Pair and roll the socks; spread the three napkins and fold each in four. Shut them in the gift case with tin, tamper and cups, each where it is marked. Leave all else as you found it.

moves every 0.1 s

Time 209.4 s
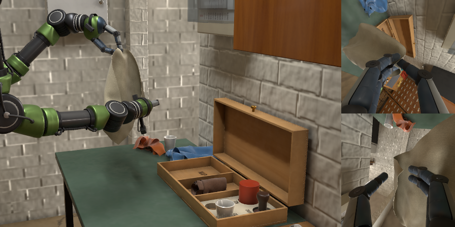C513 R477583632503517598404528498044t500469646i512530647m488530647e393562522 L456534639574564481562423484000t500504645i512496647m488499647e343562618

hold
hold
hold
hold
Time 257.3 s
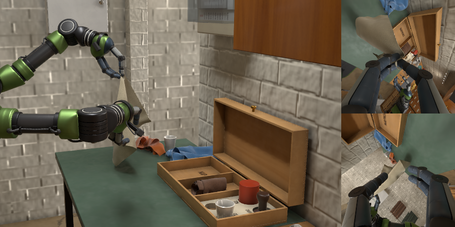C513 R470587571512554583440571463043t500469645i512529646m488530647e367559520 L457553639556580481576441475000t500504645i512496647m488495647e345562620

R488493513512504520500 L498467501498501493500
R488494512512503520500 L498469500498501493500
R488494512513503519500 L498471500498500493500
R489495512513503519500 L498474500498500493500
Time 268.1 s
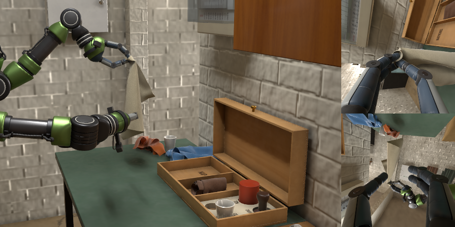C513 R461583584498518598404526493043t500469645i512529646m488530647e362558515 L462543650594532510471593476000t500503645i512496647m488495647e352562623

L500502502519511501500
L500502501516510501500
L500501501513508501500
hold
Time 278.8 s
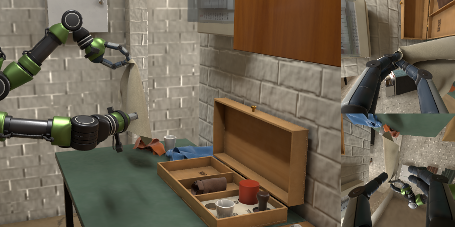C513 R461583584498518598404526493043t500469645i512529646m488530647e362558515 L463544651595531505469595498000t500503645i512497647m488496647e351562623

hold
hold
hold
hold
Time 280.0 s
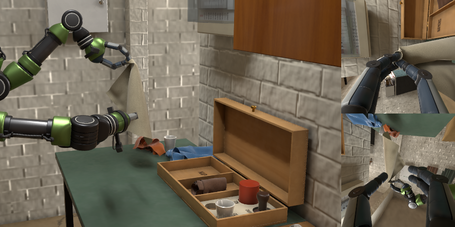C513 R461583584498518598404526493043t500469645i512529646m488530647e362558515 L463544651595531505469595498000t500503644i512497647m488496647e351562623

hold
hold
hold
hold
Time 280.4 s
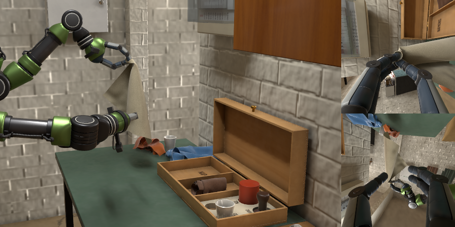C513 R461583584498518598404526493043t500469645i512529646m488530647e362558515 L463544651595531505469595498000t500503644i512497647m488496647e351562623

hold
hold
hold
hold
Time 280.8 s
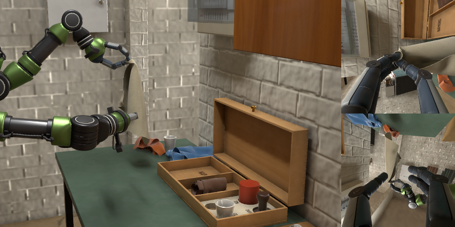C513 R461583584498518598404526493043t500469645i512529646m488530647e362558515 L463544651595531505469595498000t500503644i512497647m488496647e351562623

hold
hold
hold
hold
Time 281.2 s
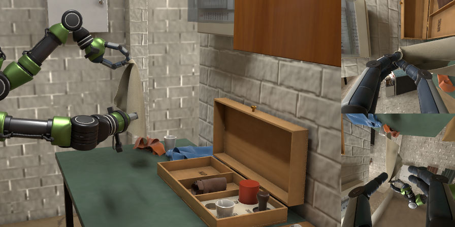C513 R461583584498518598404526493043t500469645i512529646m488530647e362558515 L463544651595531505469595498000t500503644i512497647m488496647e351562623

hold
hold
hold
hold
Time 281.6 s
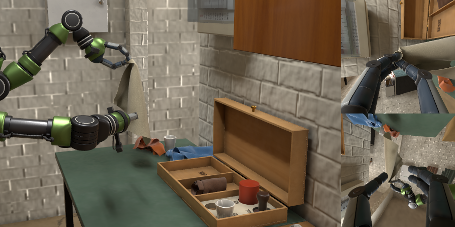C513 R461583584498518598404526493043t500469645i512529646m488530647e362558515 L463544651595531505469595498000t500503644i512497647m488496647e351562623

hold
hold
hold
hold
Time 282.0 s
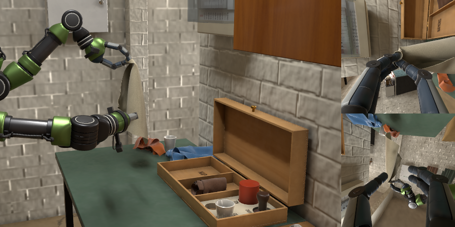C513 R461583584498518598404526493043t500469645i512529646m488530647e362558515 L463544651595531505469595498000t500503644i512497647m488496647e351562623

hold
hold
hold
hold
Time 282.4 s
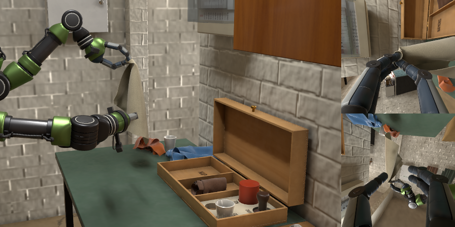C513 R461583584498518598404526493043t500469645i512529646m488530647e362558515 L463544651595531505469595498000t500503644i512497647m488496647e351562623

hold
hold
hold
hold
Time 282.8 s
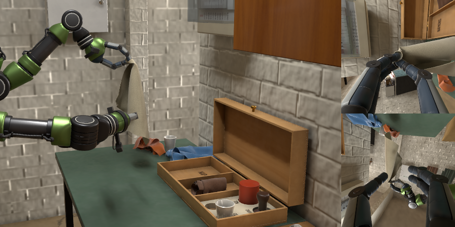C513 R461583584498518598404526493043t500469645i512529646m488530647e362558515 L463544651595531505469595498000t500503644i512497647m488496647e351562623

hold
hold
hold
hold
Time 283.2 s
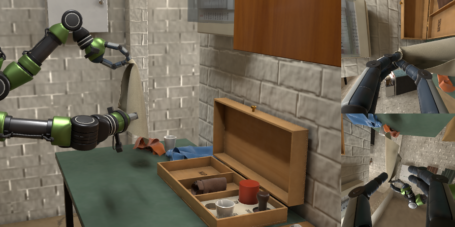C513 R461583584498518598404526493043t500469645i512529646m488530647e362558515 L463544651595531505469595498000t500503644i512497647m488496647e351562623

hold
hold
hold
hold
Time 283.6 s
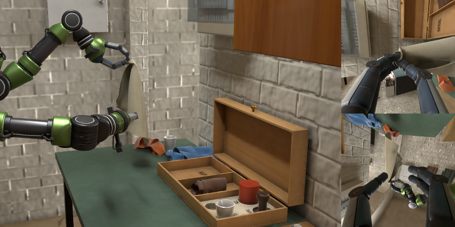C513 R461583584498518598404526493043t500469645i512529646m488530647e362558515 L463544651595531505469595498000t500503644i512497647m488496647e351562623

hold
hold
hold
hold
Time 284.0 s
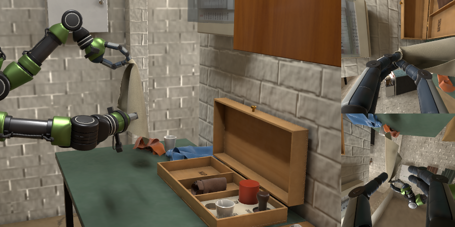C513 R461583584498518598404526493043t500469645i512529646m488530647e362558515 L463544651595531505469595498000t500503644i512497647m488496647e351562623

hold
hold
hold
hold
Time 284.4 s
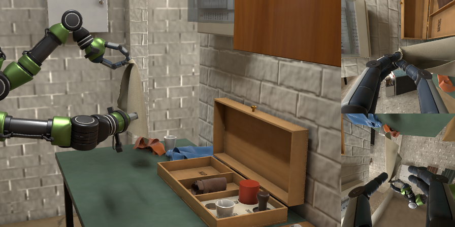C513 R461583584498518598404526493043t500469645i512529646m488530647e362558515 L463544651595531505469595498000t500503644i512497647m488496647e351562623

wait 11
R498497505t500501500m500499500
R495494510500499499500t500507498i500495499m500494499
R493491518499498497500t500503500i500497500m500497500
R491489524498497496500t500506499i500495499m500495499
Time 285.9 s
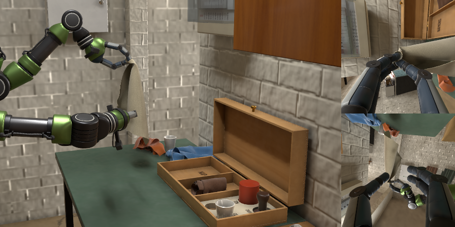C513 R460582587497518598404527492036t500473644i512527646m488527646e362558514 L463544651595531505469595498000t500503644i512497647m488496647e351562623

R490488529498497495500t500513497i500489498m500489498
R490488531498497495500t500502500i500499500m500498500
R490489532498497494500t500507498i500494499m500494499
R490490532498496494500t500493502i500504501m500505501
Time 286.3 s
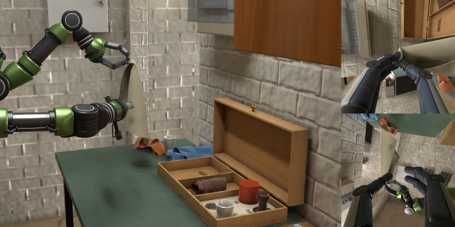C513 R457578597495521598406532488025t500479644i512522645m488521646e364558509 L463544651595531505469595498000t500503644i512497647m488496647e351562623

R491492533498496495500i500503501m500504501
R492493533498496495500
R492494533497496495500
R492495533497496494500
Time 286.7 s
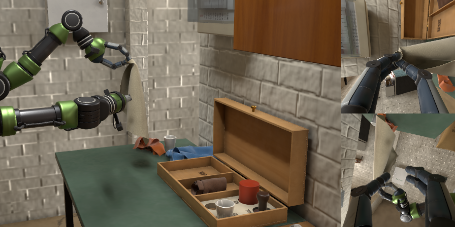C513 R455576608492524597409537483033t500474645i512524646m488525646e369559507 L463544651595531505469595498000t500503644i512497647m488496647e351562623

R493496533497496494500
R493498534498497494500
R493498534498497495500
R493499534498497495500
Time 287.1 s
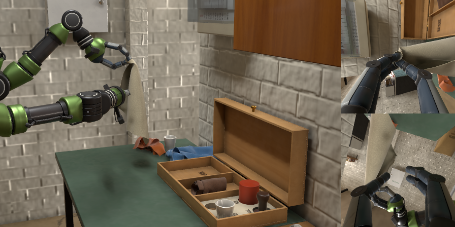C513 R453575620490528595412543478033t500474645i512524646m488525646e376560508 L463544651595531505469595498000t500503644i512497647m488496647e351562623

R494500533
R495503533
R496506533
R497508533
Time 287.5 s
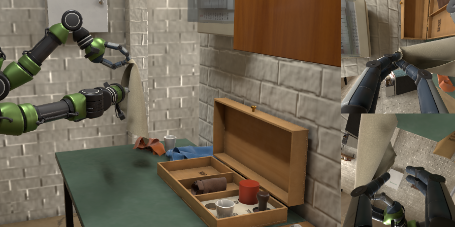C513 R451576632489529595414545476033t500474645i512524646m488525646e383562512 L463544651595531505469595498000t500503644i512497647m488496647e351562623

R498510532
R499511531
R500510526
R500509520
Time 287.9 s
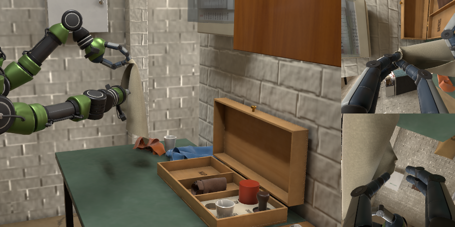C513 R451580642489529595414545476033t500474645i512524646m488525646e388562518 L463544651595531505469595498000t500503644i512497647m488496647e351562623

R499506511
R499502505
hold
hold
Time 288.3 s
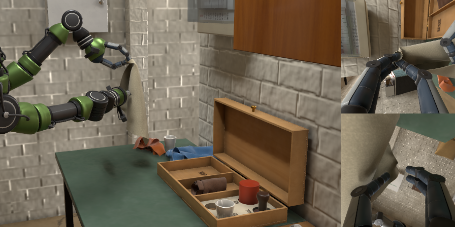C513 R451581645489529595414545476033t500474645i512524646m488525646e390562520 L463544651595531505469595498000t500503644i512497647m488496647e351562623

L499499499
hold
hold
hold
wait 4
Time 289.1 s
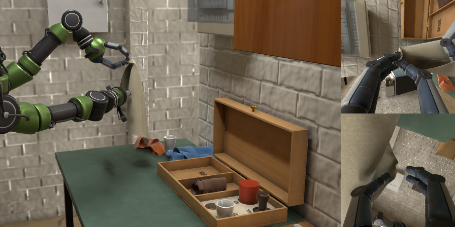C513 R451581645489529595414545476033t500474645i512524646m488525646e390562520 L463544651595531505469595498000t500503644i512497647m488496647e351562623

hold
hold
hold
hold
hold
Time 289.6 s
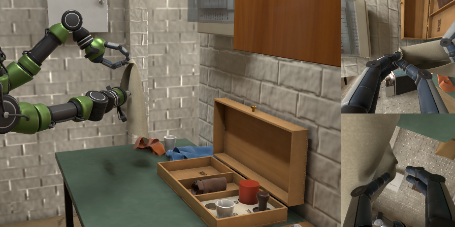C513 R451581645489529595414545476033t500474645i512524646m488525646e390562520 L463544651595531505469595498000t500503644i512497647m488496647e351562623

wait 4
R500499499t500502500i500498500m500498500
R501499500t500504500i500496500m500495500
R502498500
R502498500t500504500i500496500m500495500
R502498500t500504500i500496500m500495500
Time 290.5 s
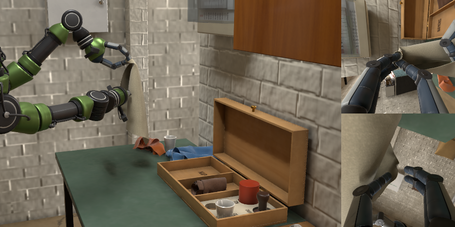C513 R452581646489529595414545476025t500478645i512521646m488520646e390562520 L463544651595531505469595498000t500503644i512497647m488496647e351562623

R502498500t500504500i500496500m500495500
R502498500t500504500i500496500m500495500
R502498500t500504500i500496500m500495500
R501498500t500504500i500496500m500495500
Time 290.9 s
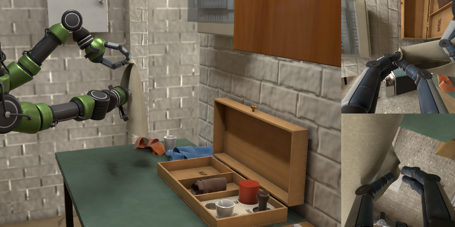C513 R453581646489529595414545476016t500483645i512516646m488515647e391562521 L463544651595531505469595498000t500503644i512497647m488496647e351562623

Rt500504500i500496500m500495500
Rt500504500i500496500m500495500
Rt500504500i500496500m500495500
Rt500504500i500496500m500495500
